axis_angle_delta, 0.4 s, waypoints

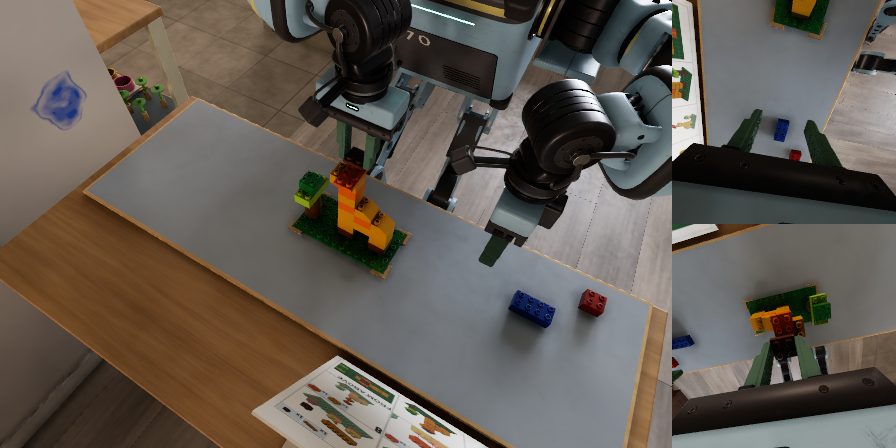R 492 41 214, -1 -1 -100, 1 -100 1, 31. L 487 270 166, 1 0 -100, -100 -1 -1, 60. Base. Camera 877 240 660, -49 -29 -82, -53 85 1

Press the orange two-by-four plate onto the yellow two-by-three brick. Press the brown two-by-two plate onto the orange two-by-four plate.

right position: 0.0 0.1 -1.1; rotation: 0.85 -0.34 -0.39 0.6; gripper: 0.0
left position: 0.0 -0.1 0.0; rotation: -0.50 0.76 0.42 0.1
base: 0.0 0.0 0.0
